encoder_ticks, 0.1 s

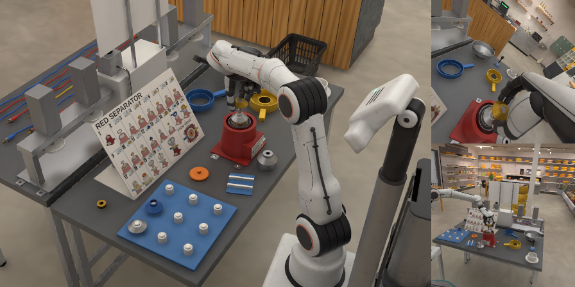R joints 40 19 89 -58 70 60, 476 -495 986, 0 -1 -100, -22 -98 1, 53, tips 22 28 177, 34 102 178, 9 103 178, -15 60 82, -31 59 74. Torso joints 424. Base. Camera -19 950 2086, 29 -71 -65, -93 -38 0
2504,2265,3060,1387,2840,2733,53,22,28,177,34,102,178,9,103,178,-15,60,82,-31,59,74,424,0,0,2048

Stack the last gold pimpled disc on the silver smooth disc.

2505,2271,3068,1386,2827,2746,38,22,36,176,34,99,177,9,99,177,-14,59,82,-30,59,74,424,0,0,2048
